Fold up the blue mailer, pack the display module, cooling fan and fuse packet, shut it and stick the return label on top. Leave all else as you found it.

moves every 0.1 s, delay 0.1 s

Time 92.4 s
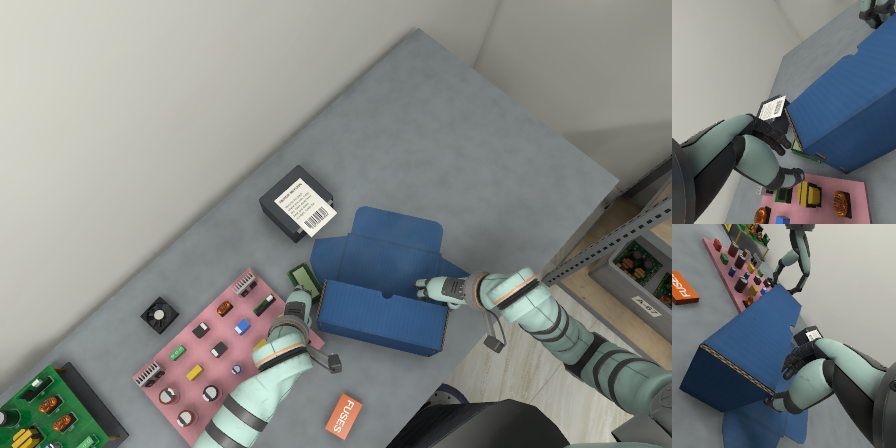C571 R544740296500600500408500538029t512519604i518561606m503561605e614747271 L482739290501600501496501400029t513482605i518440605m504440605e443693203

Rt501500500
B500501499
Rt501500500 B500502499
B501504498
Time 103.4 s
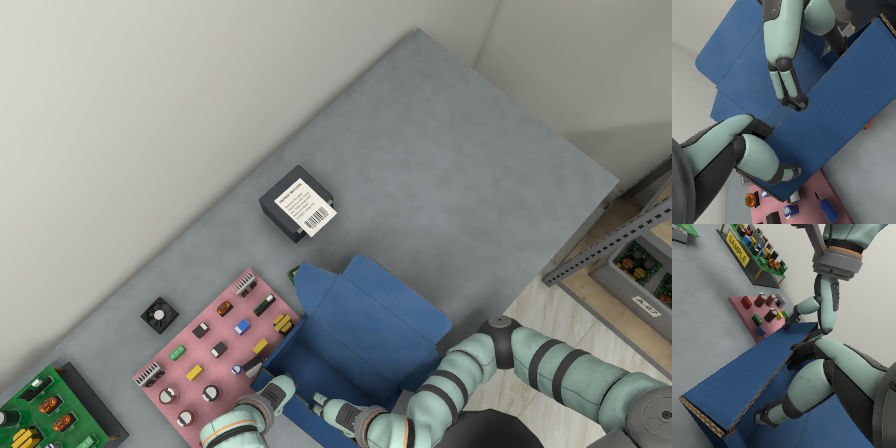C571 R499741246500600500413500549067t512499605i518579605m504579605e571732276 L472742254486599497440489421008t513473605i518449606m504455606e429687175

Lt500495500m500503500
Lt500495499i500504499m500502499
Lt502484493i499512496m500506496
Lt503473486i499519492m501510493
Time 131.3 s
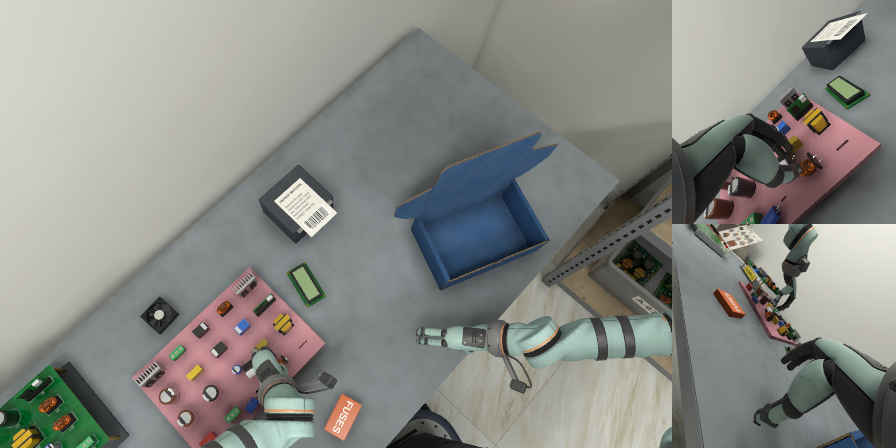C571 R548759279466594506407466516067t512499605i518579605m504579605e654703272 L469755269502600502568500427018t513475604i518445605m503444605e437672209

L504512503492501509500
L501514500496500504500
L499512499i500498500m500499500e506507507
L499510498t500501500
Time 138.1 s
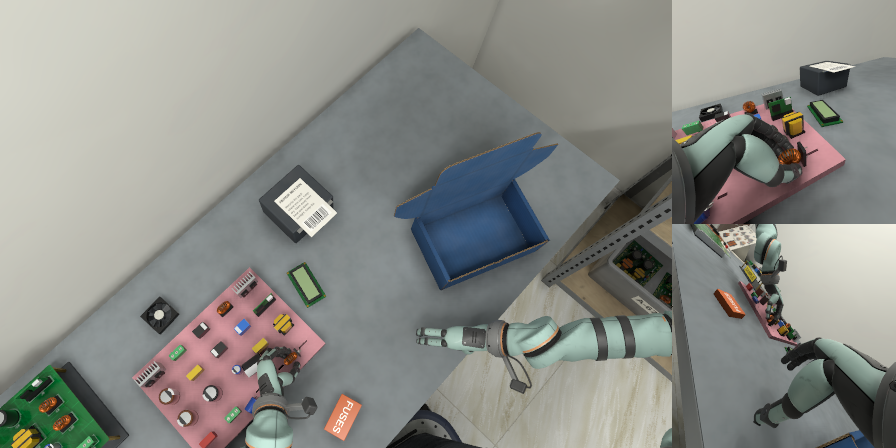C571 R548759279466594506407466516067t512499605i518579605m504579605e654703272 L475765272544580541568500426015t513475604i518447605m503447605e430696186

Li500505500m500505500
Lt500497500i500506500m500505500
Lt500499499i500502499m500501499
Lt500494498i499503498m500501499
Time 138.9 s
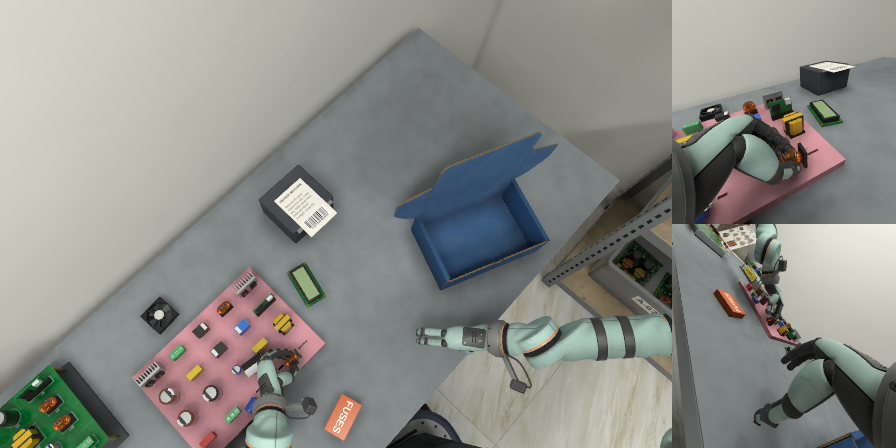C571 R548759279466594506407466516067t512499605i518579605m504579605e654703272 L475764272543581540568500426010t513472604i518450606m503449606e430696186

L503485501494500507500m501504498
L504487503490499510500
L506490504487499513500
L506493503486500514500e512480535
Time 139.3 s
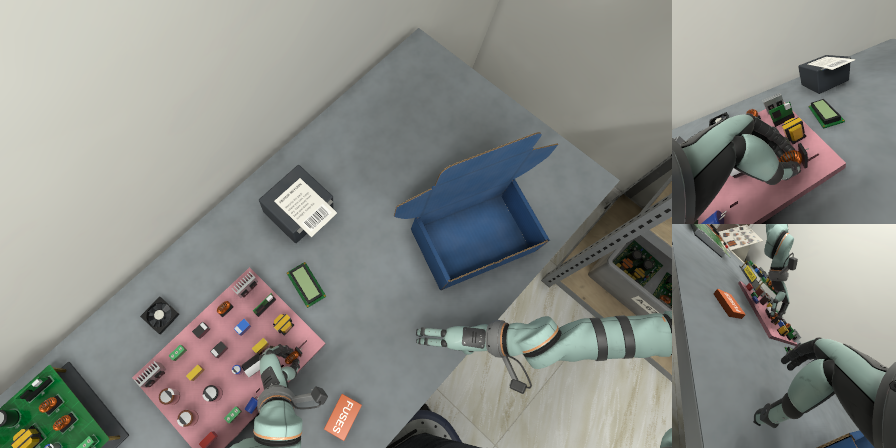C571 R548759279466594506407466516067t512499605i518579605m504579605e654703272 L476760273531591528568500427010t513473604i518451605m504450605e431688195

L506494503486500515500
L506494504486500515500
L506494504486499515500t501491497
L506495503486499515500
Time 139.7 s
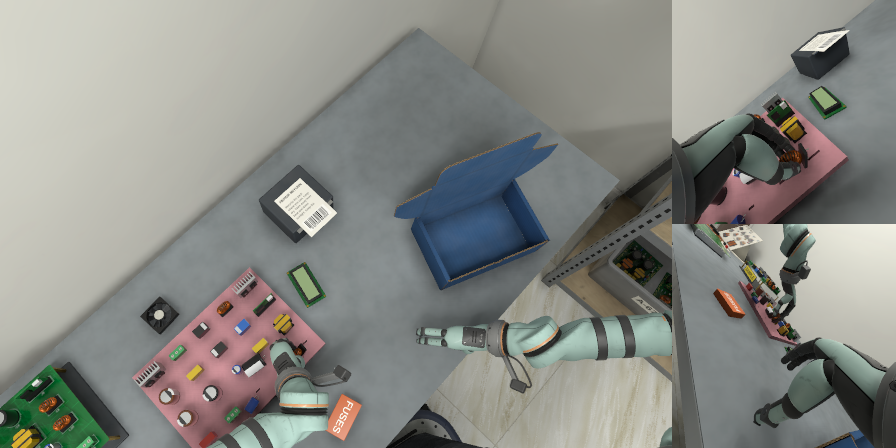C571 R548759279466594506407466516067t512499605i518579605m504579605e654703272 L477758274509599508569500427010t513473604i518451605m504450605e439682210

L506496504485499514500
L506497505485499514500
L506498505486500515500
L505499505486500515500
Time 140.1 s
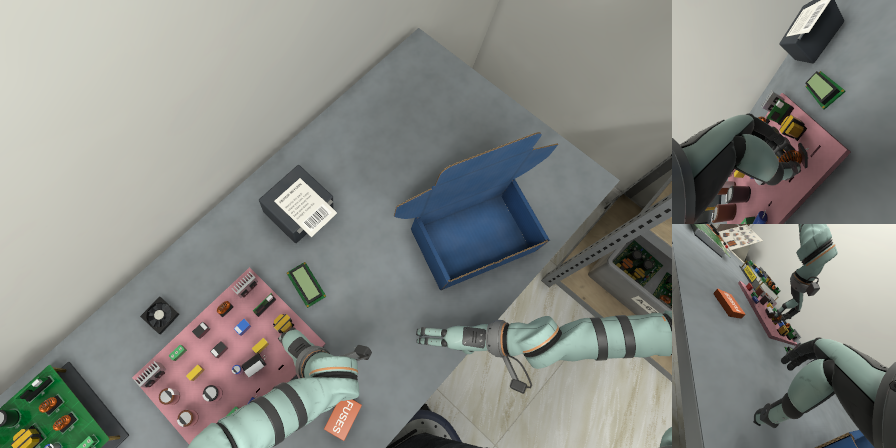C571 R548759279466594506407466516067t512499605i518579605m504579605e654703272 L479758276487598485569499428010t513473604i518451605m504450605e451679223

L504501505486499515500
L504502505486499515500
L504502505486500515500
L503503505487500514500
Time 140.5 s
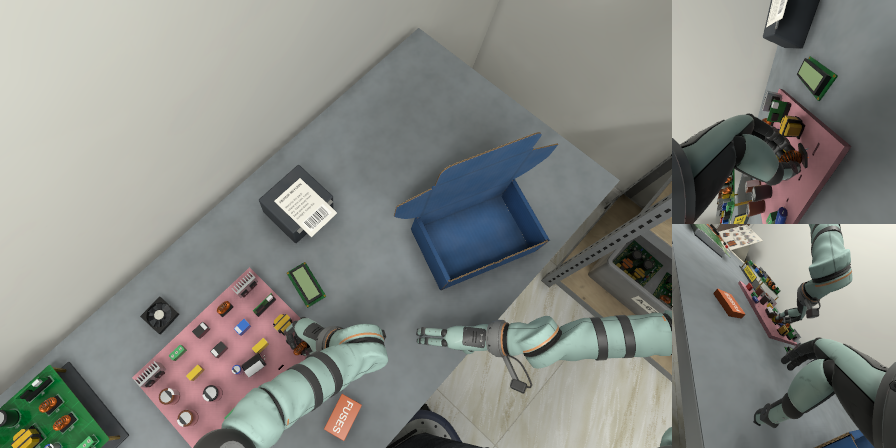C571 R548759279466594506407466516067t512499605i518579605m504579605e654703272 L480759278465587464570499429010t513473604i518451605m504450605e466680233

L503503505487499514500
L503503505486499515500
L503503504487500514500
L503503503489500512500
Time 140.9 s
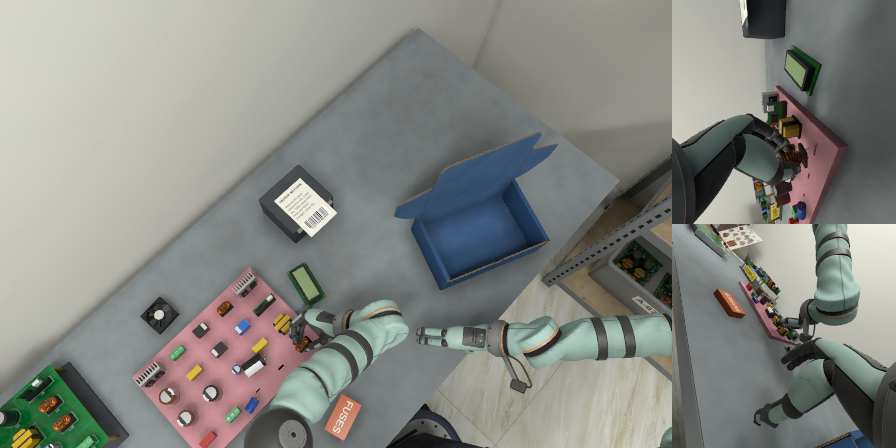C571 R548759279466594506407466516067t512499605i518579605m504579605e654703272 L481760280449568447571499430010t513473604i518451605m504450605e483687238

L502501502493500508500
L500499500497501504500t502491498
L499499498500501501500
hold
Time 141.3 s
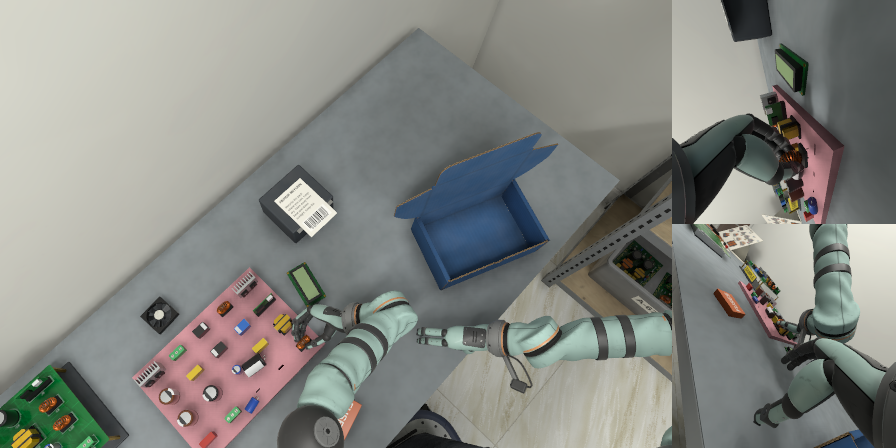C571 R548759279466594506407466516067t512499605i518579605m504579605e654703272 L482761281444560443571500430010t514473604i518451605m504450605e489691238

hold
L500498499
hold
L499500499500499500500
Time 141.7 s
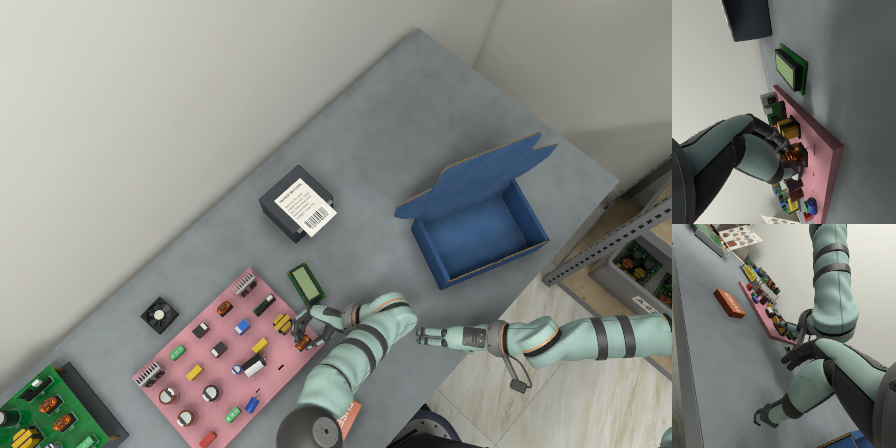C571 R548759279466594506407466516067t512499605i518579605m504579605e654703272 L482761281444560443571500430010t514473605i518451605m504450605e489691238

L497503499499498499500
L497503499e501511497
L499503498e500511497
L499501498
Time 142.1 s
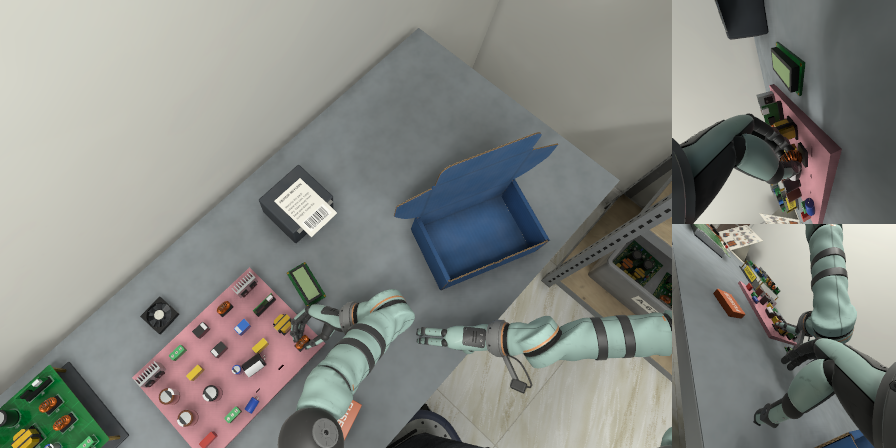C571 R548759279466594506407466516067t512499605i518579605m504579605e654703272 L481762281445560441572499431010t514473605i518451605m504450605e489694237

hold
hold
L500499498
L500501498e501507499
L500502498e501509498
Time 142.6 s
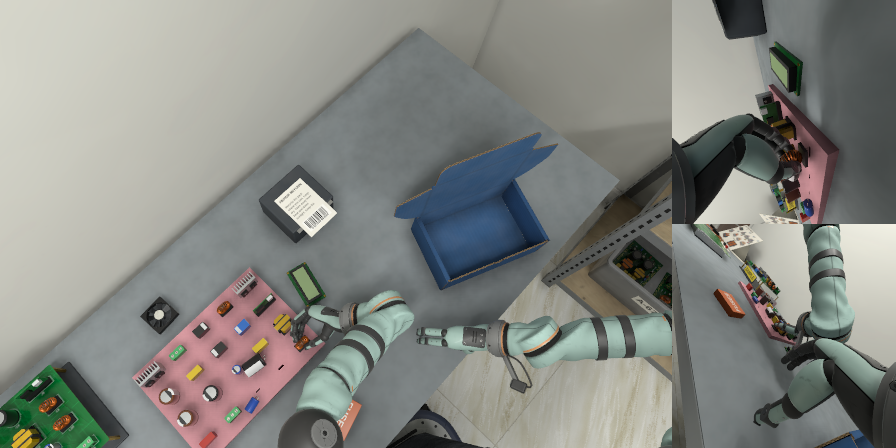C571 R548759279466594506407466516067t512499605i518579605m504579605e654703272 L481763281445560441572499431010t514473605i518451605m504450605e489696236

L500501498e501508498
L500501498e502508498
L500502498t500490497i499505499m500502499e502508498
hold
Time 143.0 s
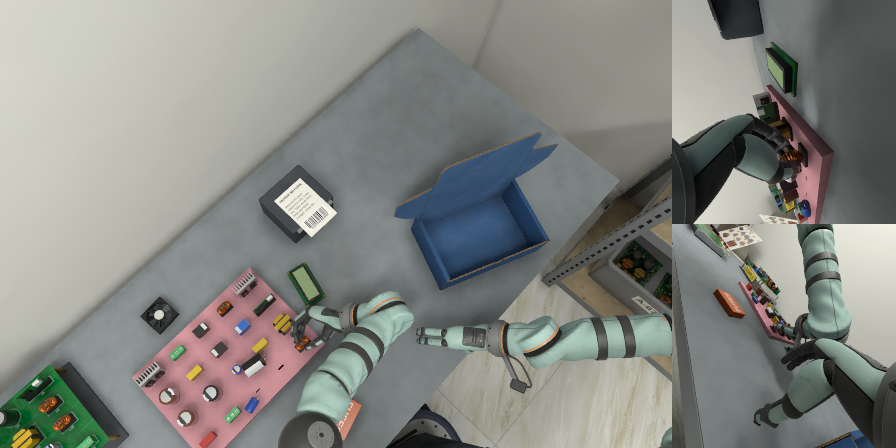C571 R548759279466594506407466516067t512499605i518579605m504579605e654703272 L481765281445560441572499431010t514473605i518450605m504450605e489699235

hold
hold
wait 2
L499498498
hold
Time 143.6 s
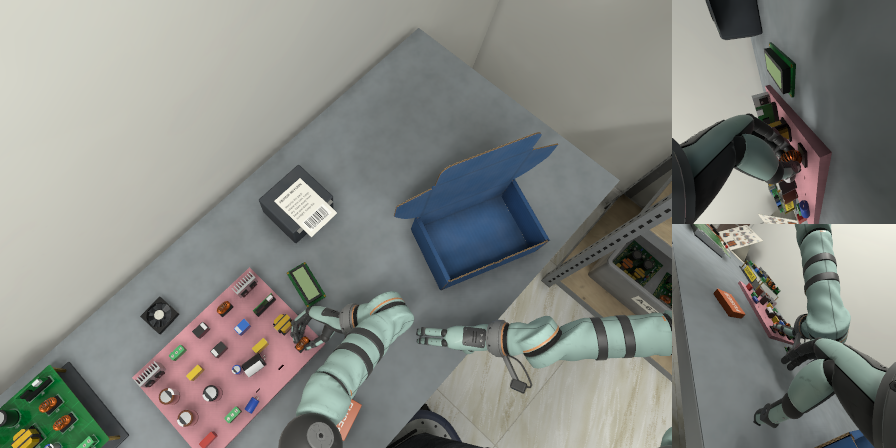C571 R548759279466594506407466516067t512499605i518579605m504579605e654703272 L481765281445560441572499431010t513472604i518450606m504450605e488699235

L499498498500499500500
hold
hold
Lt500493498i500505498
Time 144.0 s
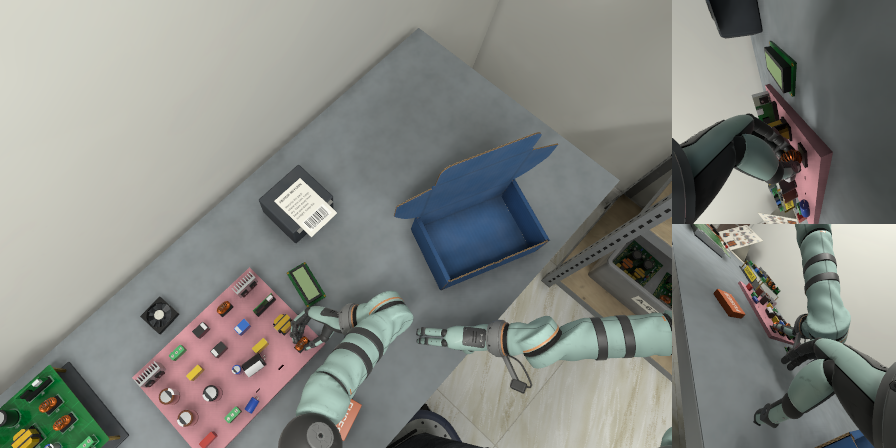C571 R548759279466594506407466516067t512499605i518579605m504579605e654703272 L481765281446560441573499432010t513472604i518450606m504450605e488699235

Lt500498500i500502500m500501500
Lt500501500i500499500m500499500
Lt500501500i500498500m500498500
Lt500502500i500498500m500498500
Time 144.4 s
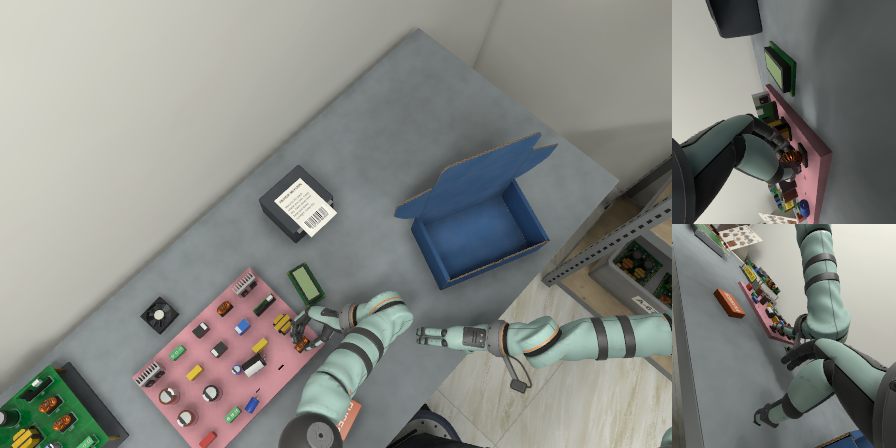C571 R548759279466594506407466516067t512499605i518579605m504579605e654703272 L481765281446560441573499432012t513474605i518449606m504449606e488699235

Lt500502500i500497500m500497500
Lt500505500i500494500m500495500
Lt500503500
hold
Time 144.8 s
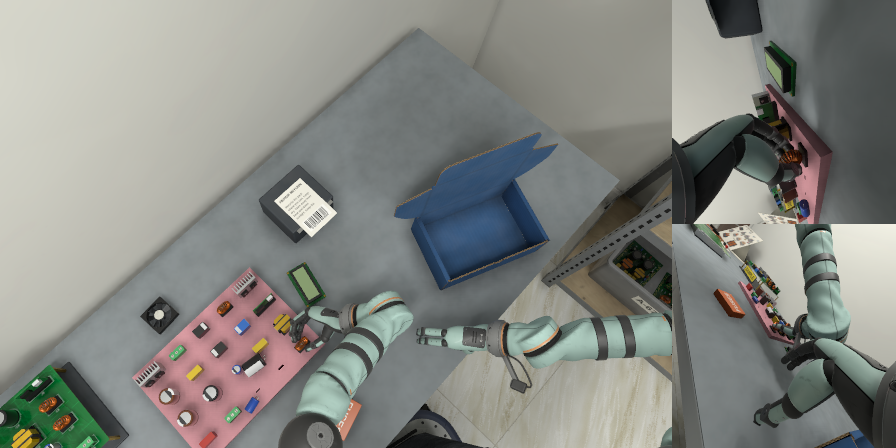C571 R548759279466594506407466516067t512499605i518579605m504579605e654703272 L481765281446560441573499432018t513476605i518446606m504446605e488699235

Lt500501500i500499500
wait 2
L501497498
L502490500
L503482501501500499500
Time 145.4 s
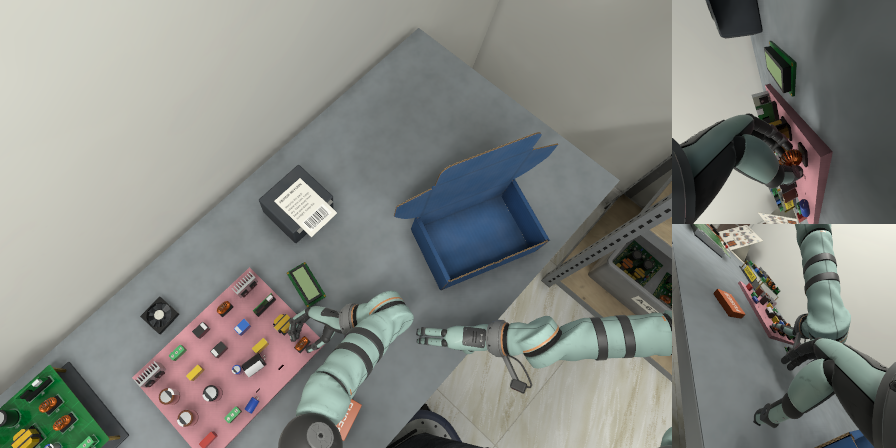C571 R548759279466594506407466516067t512499605i518579605m504579605e654703272 L481764281446560441573499432023t513478605i518442606m504443605e488698236

L500479500504501496500
L496479497508501492500
L490483492511501487500
L486487489514501484500
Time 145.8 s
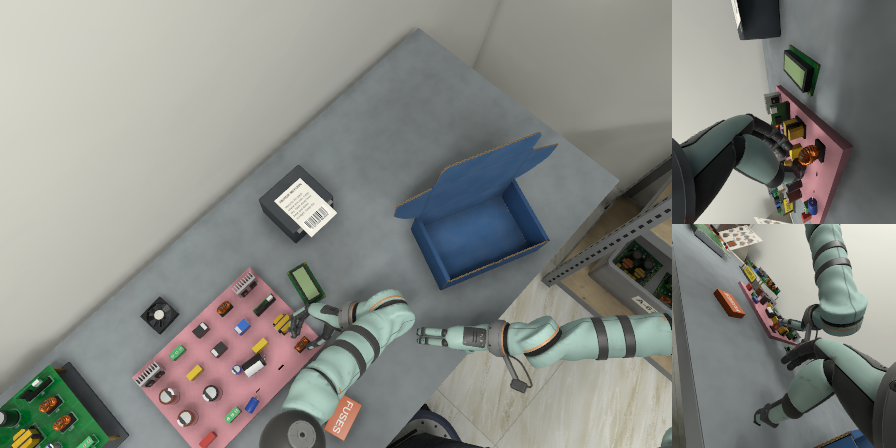C571 R548759279466594506407466516067t512499605i518579605m504579605e654703272 L481756281450569448572498430023t513478605i518442606m504443605e475688235

L484487487516501482500
L484488487516501482500
L484489487516501482500
L484490487516501482500
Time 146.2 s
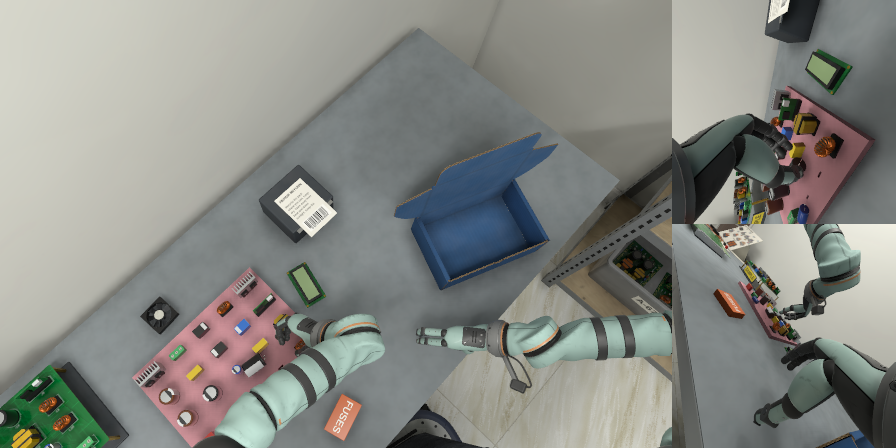C571 R548759279466594506407466516067t512499605i518579605m504579605e654703272 L475752277471590468569497428023t513478605i518442606m504443605e451682223

L482493487516502482500
L481497487516502482500
L479501488516502482500
L478504488516502481500
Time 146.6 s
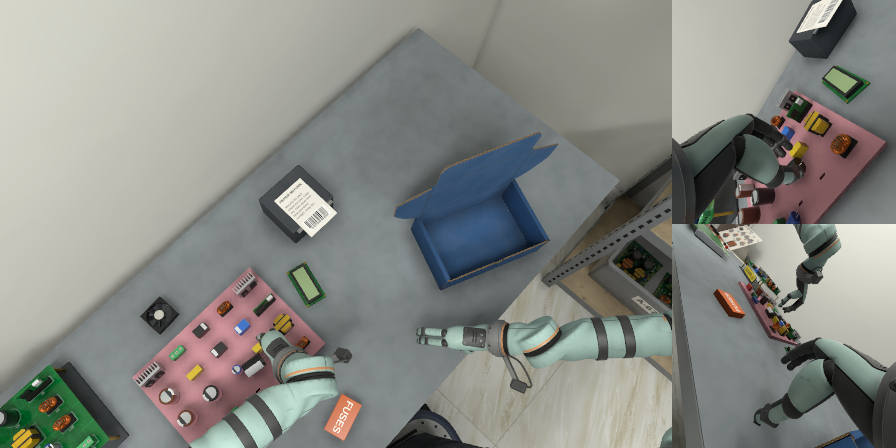C571 R548759279466594506407466516067t512499605i518579605m504579605e654703272 L468751272497600492566496425023t513478605i518442606m504443605e434685202

L478506488516501481500
L478507488516501482500
L478508488516502482500
L479508488516502482500
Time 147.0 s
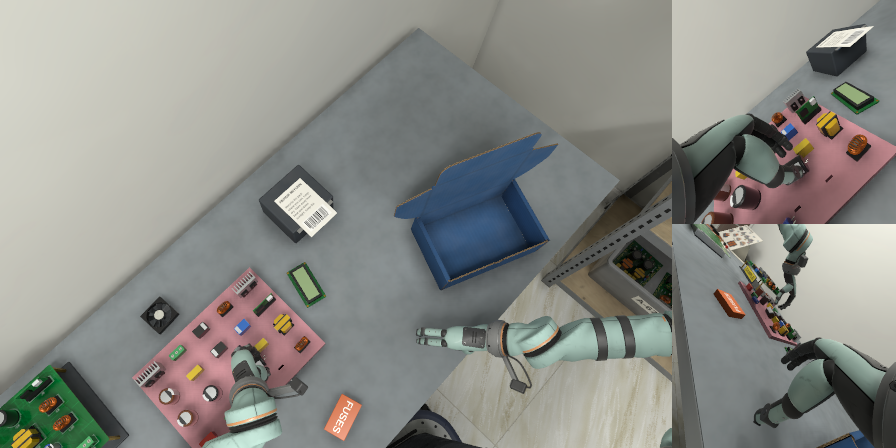C571 R548759279466594506407466516067t512499605i518579605m504579605e654703272 L459753268525596516563497422023t513478605i518442606m504443605e426688179

L482507490515502484500
L485505492512501487500
L492503495507500493500
L498500498502500498500
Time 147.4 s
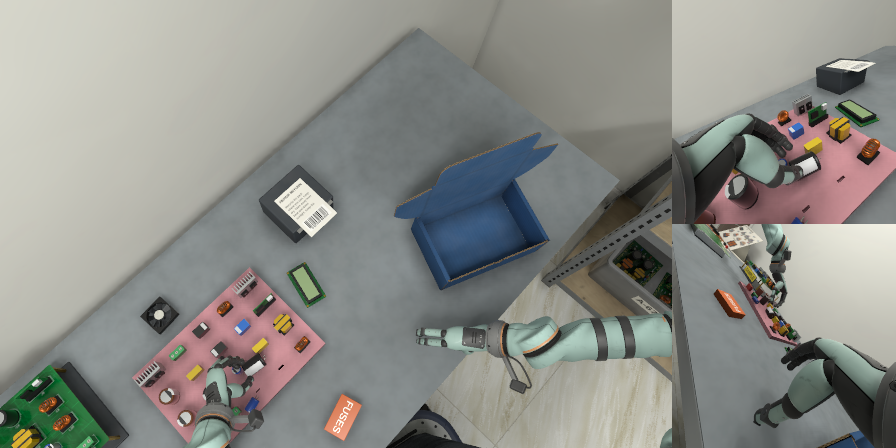C571 R548759279466594506407466516067t512499605i518579605m504579605e654703272 L452756265544583533561499420023t513478605i518442606m504443605e425691167

L501499500
hold
hold
hold
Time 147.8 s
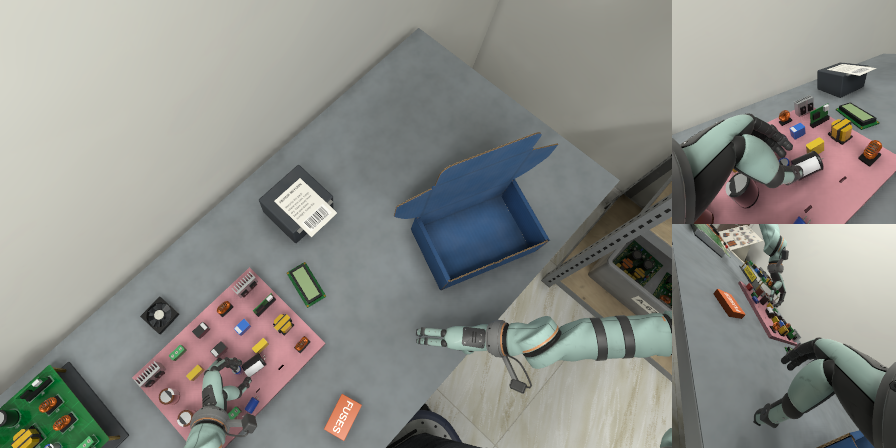C571 R548759279466594506407466516067t512499605i518579605m504579605e654703272 L452756265545583533561499420023t513478605i518442606m504443605e425691167

hold
L501499500
hold
L501498500
L501498499
hold
